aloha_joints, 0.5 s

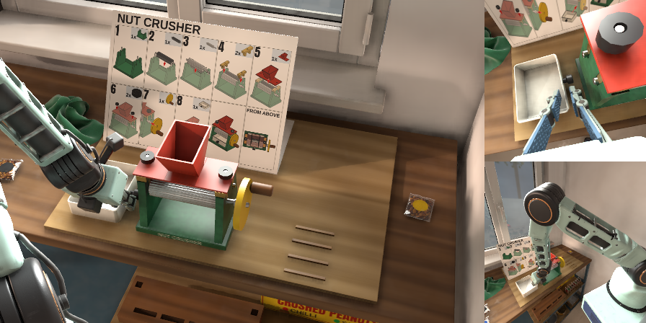R joints -61 57 -24 120 -9 -20 -136, 463 285 48, 47 14 -87, 29 -96 0, 23. Torso joints 450. Base. Camera -100 -344 948, 61 37 -70, 52 -85 0
[-1.059, 0.990, -0.411, 2.087, -0.161, -0.341, -2.372, 0.16, 0.450, 0.000, 0.000, 0.000]

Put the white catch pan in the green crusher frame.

[-1.060, 0.990, -0.411, 2.087, -0.160, -0.341, -2.373, 0.00, 0.450, 0.000, 0.000, 0.000]
